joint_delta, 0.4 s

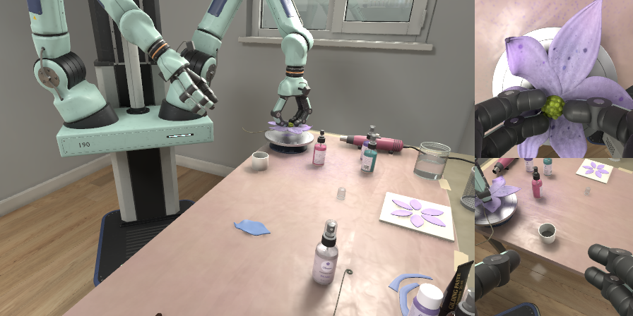R joints -64 22 -13 136 144 6 -72, 357 199 962, 30 63 -72, 91 -42 0, 79, tips 0 -52 176, 15 50 178, -15 50 178. L joints -41 -9 -86 134 -50 45 72, 264 522 833, 0 0 -100, 19 -98 0, 15, tips 0 21 159, 15 -17 160, -15 -16 161. Torso joints 413. Camera 1217 9 1180, -87 28 -41, 31 95 1

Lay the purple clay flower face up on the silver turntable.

R501500500500500501500501t500500500i500500500m500501500 L367499353508486463529486t500494497i500507497m500507497
